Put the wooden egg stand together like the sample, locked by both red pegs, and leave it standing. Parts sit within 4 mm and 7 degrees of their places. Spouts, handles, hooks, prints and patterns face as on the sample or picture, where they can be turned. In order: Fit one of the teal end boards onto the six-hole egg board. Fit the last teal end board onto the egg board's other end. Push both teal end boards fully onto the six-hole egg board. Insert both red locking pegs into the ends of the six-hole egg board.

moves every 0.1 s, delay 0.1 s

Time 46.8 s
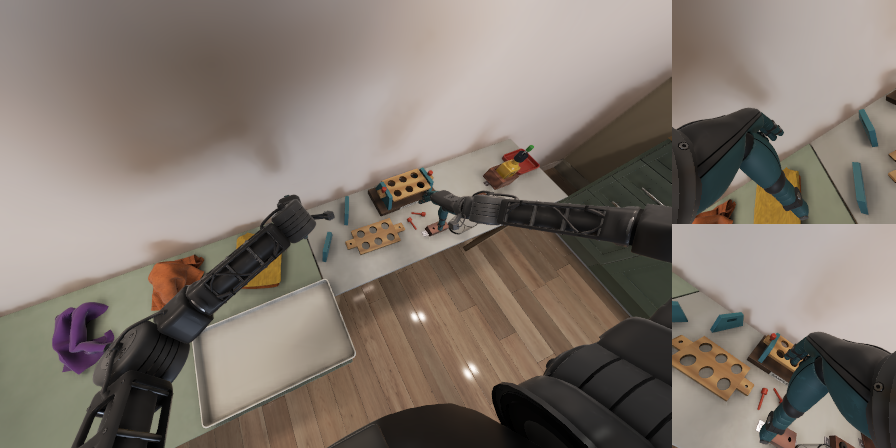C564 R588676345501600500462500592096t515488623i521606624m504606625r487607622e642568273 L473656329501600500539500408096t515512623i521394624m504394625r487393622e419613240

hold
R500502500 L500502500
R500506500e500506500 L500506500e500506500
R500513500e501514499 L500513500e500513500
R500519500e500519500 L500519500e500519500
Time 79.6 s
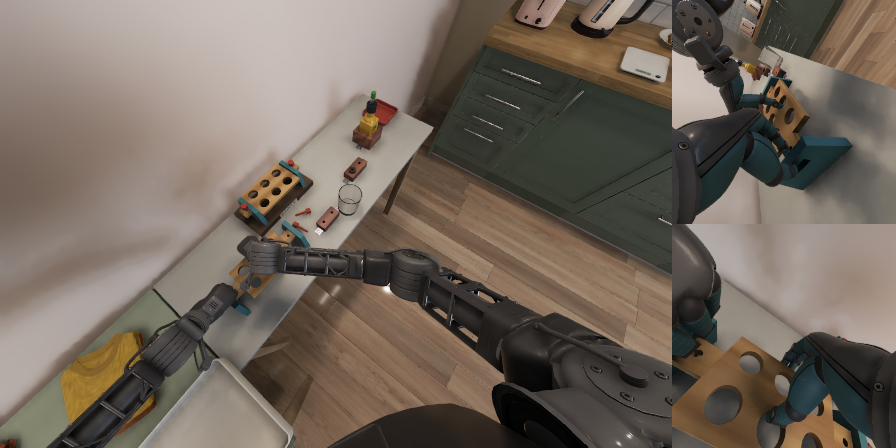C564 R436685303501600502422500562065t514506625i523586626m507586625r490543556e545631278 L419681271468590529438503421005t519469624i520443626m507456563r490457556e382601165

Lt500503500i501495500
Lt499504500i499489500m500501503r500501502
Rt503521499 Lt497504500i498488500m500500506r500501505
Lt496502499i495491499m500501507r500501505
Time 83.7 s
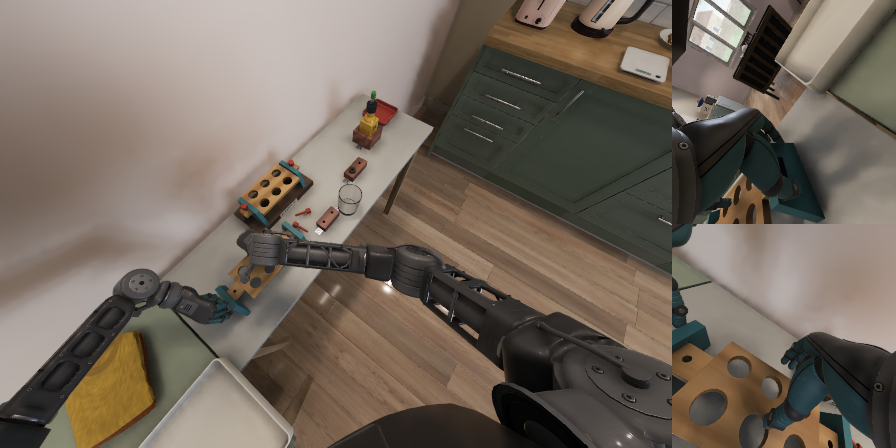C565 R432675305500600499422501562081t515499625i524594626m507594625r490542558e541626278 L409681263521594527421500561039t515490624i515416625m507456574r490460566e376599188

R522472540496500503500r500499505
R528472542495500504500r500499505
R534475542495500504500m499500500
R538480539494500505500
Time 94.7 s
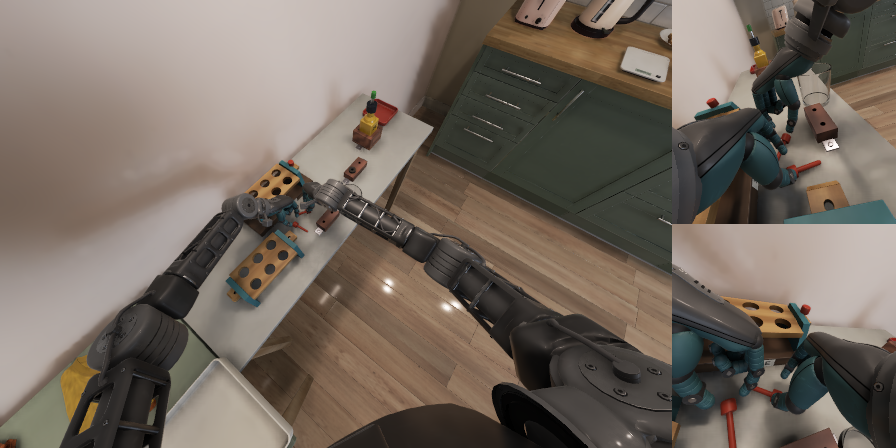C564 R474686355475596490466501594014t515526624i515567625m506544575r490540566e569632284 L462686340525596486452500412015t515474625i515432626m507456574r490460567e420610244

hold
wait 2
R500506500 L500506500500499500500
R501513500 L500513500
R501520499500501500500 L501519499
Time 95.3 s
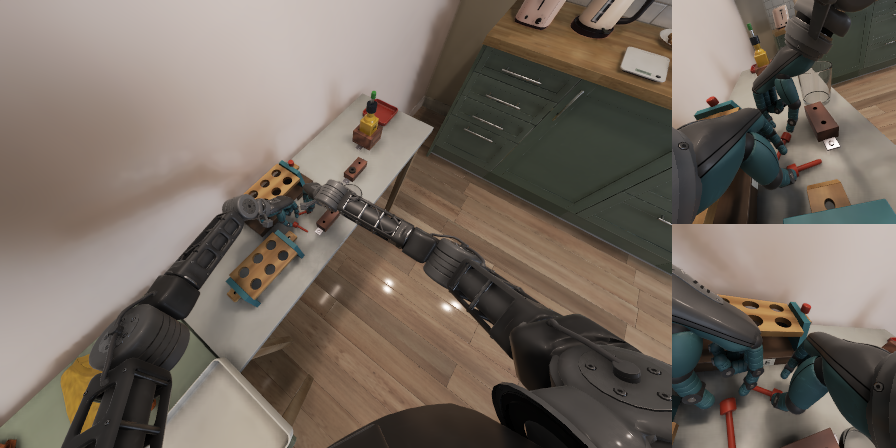C564 R474688355475596490466501594014t515526624i515567625m506544575r490540566e568632284 L462687340525596486453500412015t515474625i515432626m507456574r490460567e420611243

R501522500 L501521500
R500518500 L500518500
R500512500 L500512500
R500506500 L499505500
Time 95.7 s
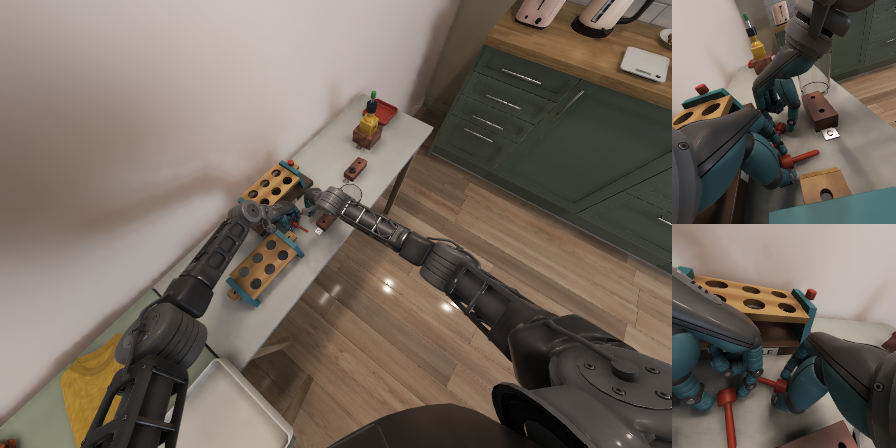C564 R474696355475596491467501594014t515526624i515567625m506544575r490540566e566633282 L462695339525596486453500412015t515474625i515432626m507456574r490460567e426614244

hold
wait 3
L500500500
R500499501
hold
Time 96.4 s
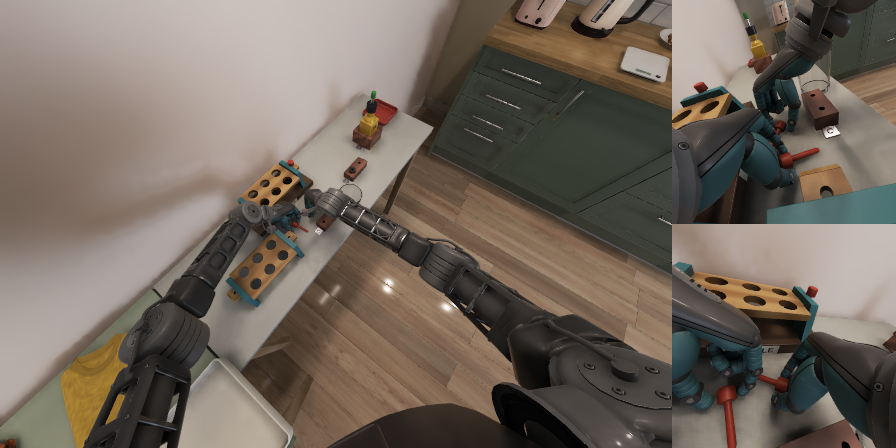C564 R474697355475596491467501594014t515526624i515567625m506544575r490540566e566633282 L462696339525596486453500412015t515474625i515432626m507456574r490460567e427614244

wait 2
Rt500505500i500496500 Lt500494500i500506500
hold
Rt500505500i500495500 Lt500495500i501507500
Rt499504500i500495500 Lt500499499i500503499
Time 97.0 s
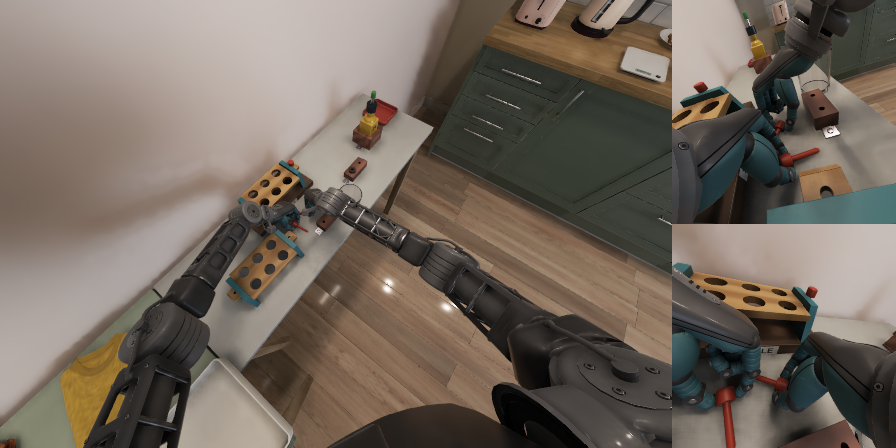C564 R474696355475596491467501594010t515529624i515565625m506544574r490540566e566633282 L462696339525596486453500412009t515470625i515436626m507456574r490460567e427614244

Rt500503499i500496499 Lt501492497i502509497m500500499r500500498
Rt501509497i502491497m500500497r500500497 Lt501485495i502514495m500500497r500500497
Rt502516494i503485494 Lt502482494i503517494r500500497
Rt502517495i503485495m500500497r500500497 Lm500500497r500500497
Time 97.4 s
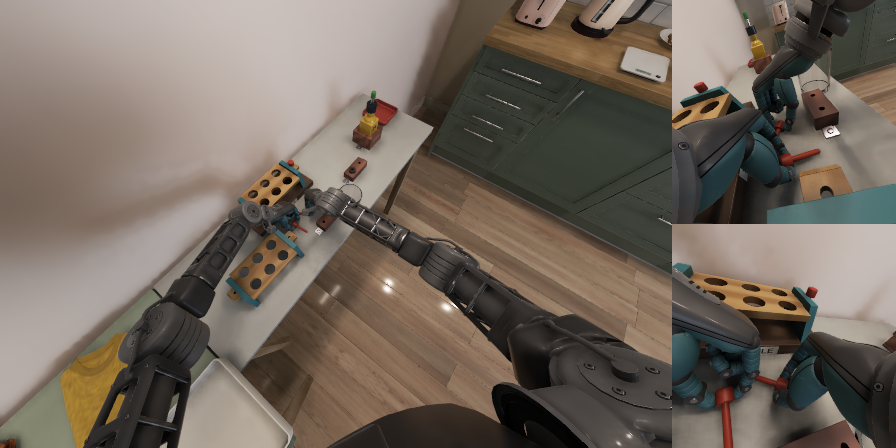C564 R474696355475596491467501594008t515531624i515562625m506544574r490540566e566633282 L462696339525596486453500412007t515469624i516438625m507456573r490460565e427614244

Rt502517495i502484495m500500497r500500497 Lt502483495m500500497r500500497
Rm500500497 Lm500500497r500500497
Rt502516495m500500497r500500497 Lm500500497r500500497
Ri502484494m500500497r500501497
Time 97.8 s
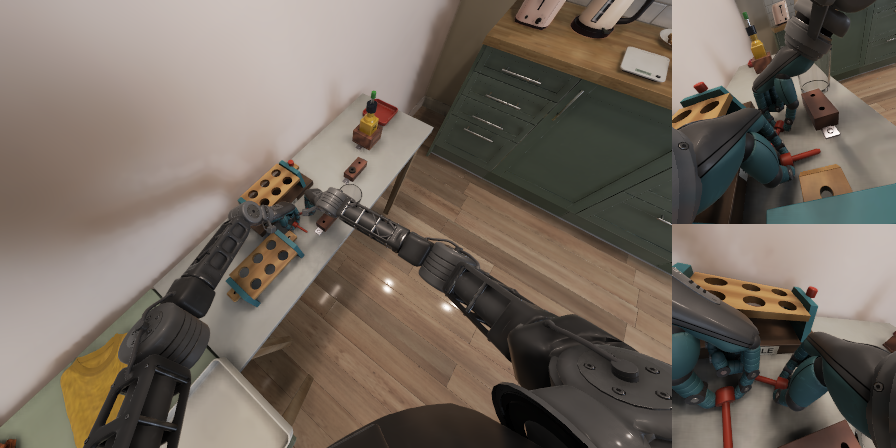C564 R474696355475596491467501594006t515532624i516562625m506544570r490540561e566633282 L462696339525596486453500412006t515469624i516438625m507456569r490460561e427614244

L500497501m500500497r500499497
Rm500500497r500501497 L500491501500500501500
R500498500 L499481500502501502500m500500497r500499498
R499495499502499499500m500500497r500501498 L498470499505502504500
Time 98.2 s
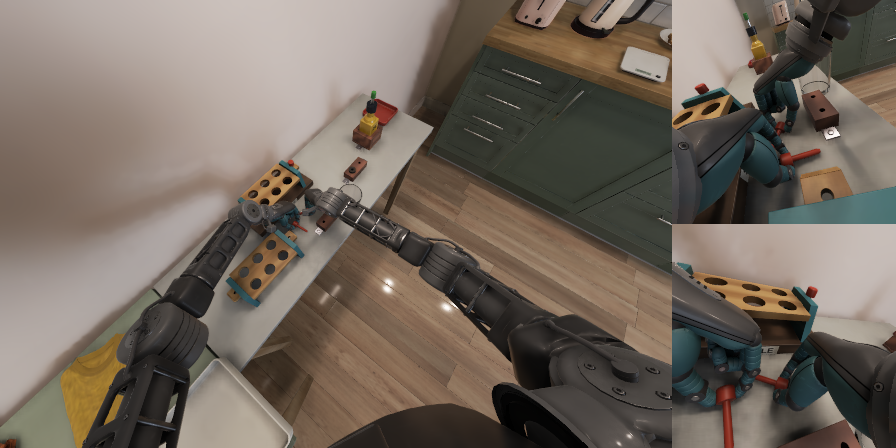C564 R474696355475596491467501594006t515532624i515562625m506544566r490541558e566633282 L462694340524596486453499412006t515469624i516438625m507456566r490459557e426614244

R497490496504497496500 L496461494508504507500m500499498r500499499e459479489
R495485493507495492500 L495456487511506510500e453472485
R492478490511492488500m500501499r500501500 L492456479514508512500
R489472484515489483500 L489459469517509515500
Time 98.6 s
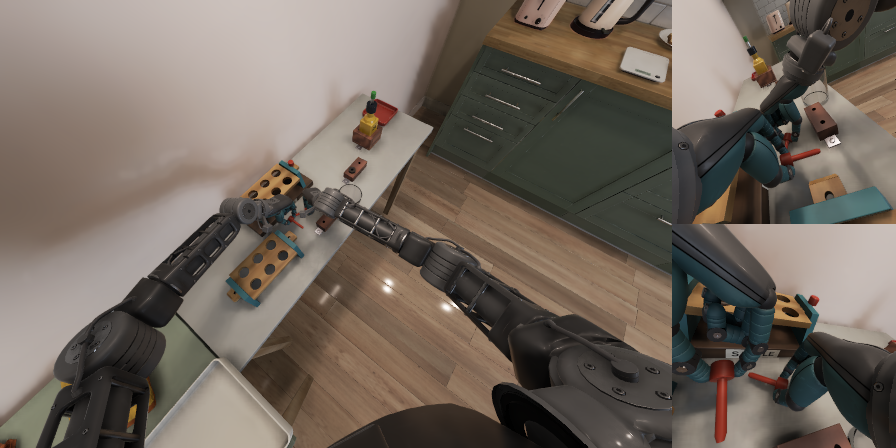C565 R469689352481598496463497593006t515532624i515562625m506544563r490542556e562629280 L455676335514599496448504415007t515469624i516438625m507455563r490458556e405602237

R487469479519487480500e497494507 L485464461519510517500
R485469476520486478500e493493508 L481469456520511517500
R485472474520486477500e490493507 L478475453519511517500
R485474472521486478500 L475480451519511517500
